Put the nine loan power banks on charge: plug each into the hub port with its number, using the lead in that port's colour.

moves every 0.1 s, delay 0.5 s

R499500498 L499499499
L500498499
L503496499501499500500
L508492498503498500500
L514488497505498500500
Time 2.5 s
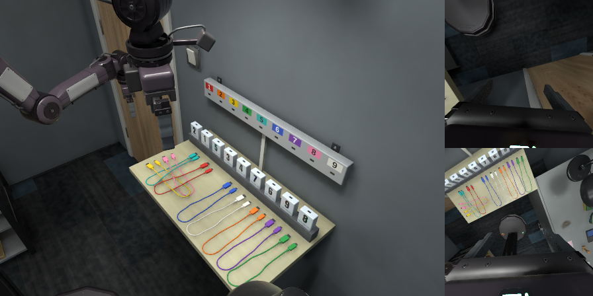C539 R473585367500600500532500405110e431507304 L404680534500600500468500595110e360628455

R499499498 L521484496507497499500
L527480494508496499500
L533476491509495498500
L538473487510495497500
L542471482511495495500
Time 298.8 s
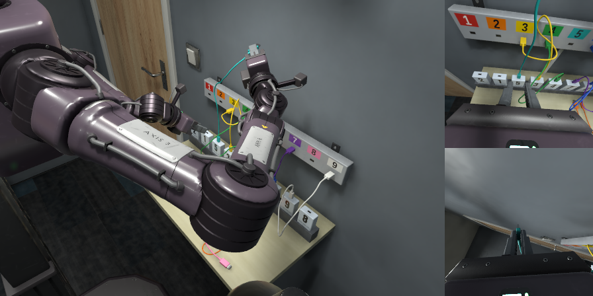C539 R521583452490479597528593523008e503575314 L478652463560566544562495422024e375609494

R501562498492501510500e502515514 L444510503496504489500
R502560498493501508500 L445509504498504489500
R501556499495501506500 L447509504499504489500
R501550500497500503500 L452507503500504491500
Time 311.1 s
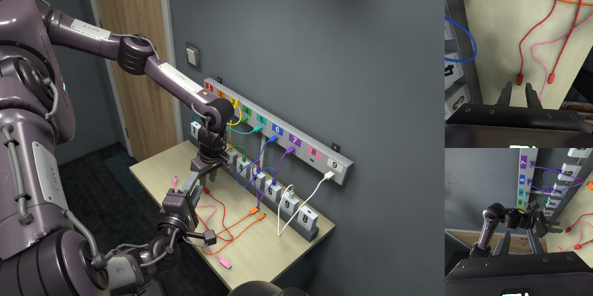C539 R485641391529498596517599497036e457575288 L487689434490599512423500436028e439589462

hold
R498499502 L497499502
L497498503
hold
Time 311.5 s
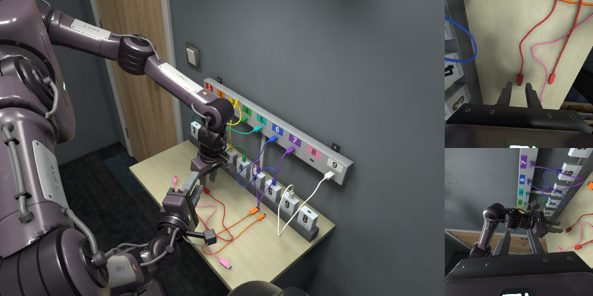C539 R485642391529498596517599497036e457575288 L487689434490599512423500436028e439589461

R498499501 L498499501
hold
hold
L497505500
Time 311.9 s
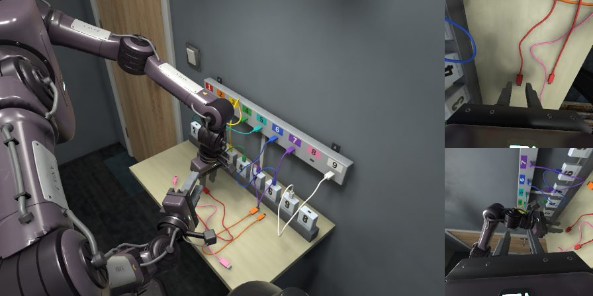C539 R485642391529498596517599497036e457575288 L487689434490599512423500436028e439589462

L496512501499501499500
L496517501498502499500
L496519502
L497516502
L497511501500501499500
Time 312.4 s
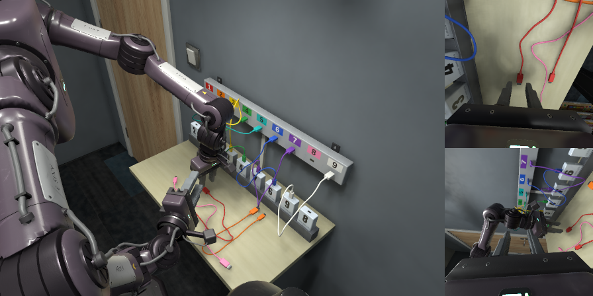C539 R485641391529498596517599497036e457575288 L487688434490599512423500436028e439589462

L498505500
hold
hold
L498499501500500500472
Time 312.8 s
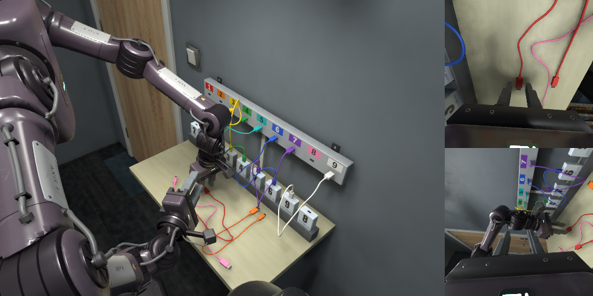C539 R485641391529498596517599497036e457575288 L486697435490599511422499438028e437593460

hold
hold
hold
hold
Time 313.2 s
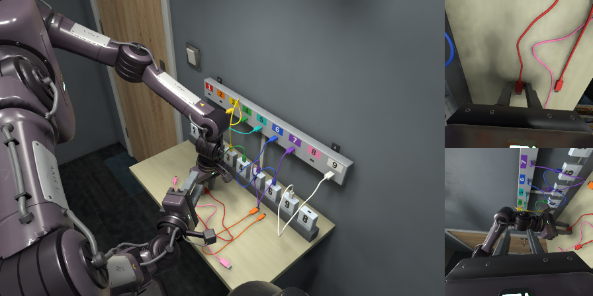C539 R485641391529498596517599497036e457575288 L486699435491599511421500438028e437594460

hold
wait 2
L498490501
L499481500500498499500
L499477498501487496500
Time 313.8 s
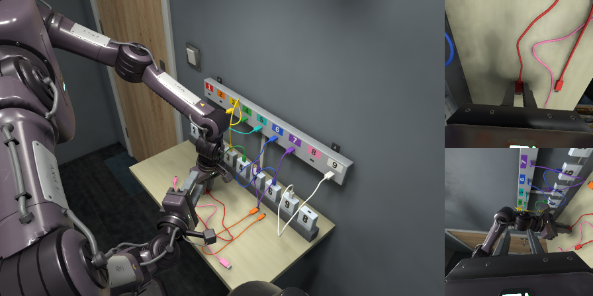C539 R485641391529498596517599497036e457575288 L486699435491599511421500438015e437594460

L498478497502476493500
L498483496502467490500
L498487495501462488500
L498489494500460487500
L499490493499460486500
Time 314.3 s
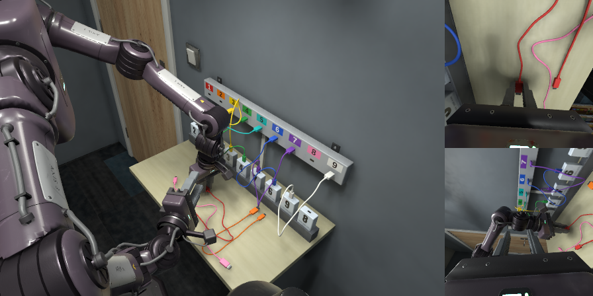C539 R485641391529498596517599497036e457575288 L486694434492599511424501435015e437591465

L499490493497460486500
L498490494496460487500
L498489495494460487500
L498489494493460486500
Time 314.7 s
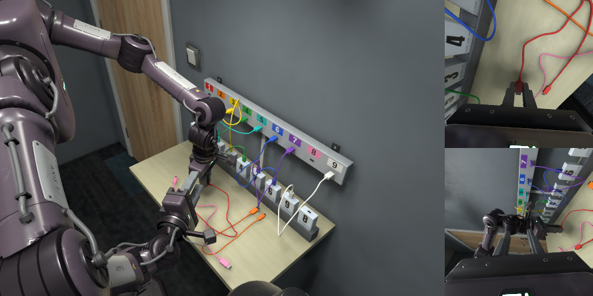C539 R485641391529498596517599497036e457575288 L486687432502599512466512407015e434593473

L498489495492461486500
L498489494491461486500
L499489494490461487500
L499489494488462487500
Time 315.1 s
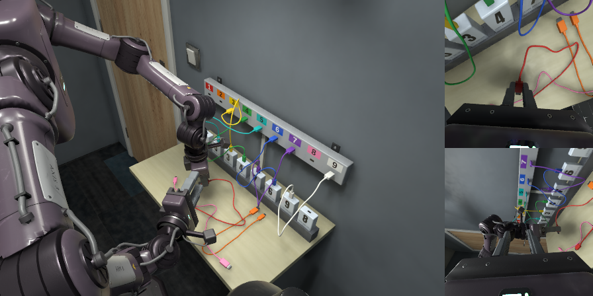C539 R485641391529498596517599497036e457575288 L486683429515598512528508404015e430598478

L498489494487462486500
L498489494486462486500
L498489494485463486500
R498500500499500499496 L498488494484464486500
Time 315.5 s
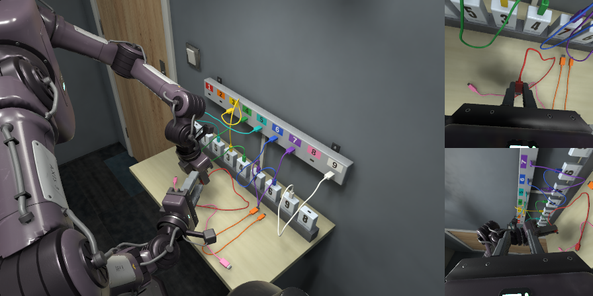C539 R485641391529498596517599497036e457575288 L486678426528595513577486437015e425604480

R498501500497500494500 L499486494482465485500
R497502499495501487500 L500483495481465485500
R496505499491502479500 L501480495481465486500
R495507498487502472500 L501477495481466486500
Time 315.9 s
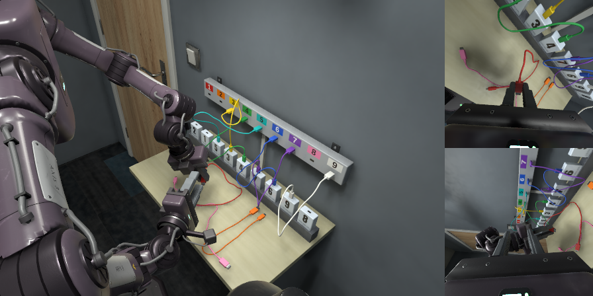C539 R485641391529498596517599497036e457575288 L486674424538591514592463486015e419610480

R494508497484501466500 L503473495480467485500
R494509497482501462500 L504470496479468485500
R494509497481501460500 L505466497478469485500
R493509497480500460500 L506463497478469485500
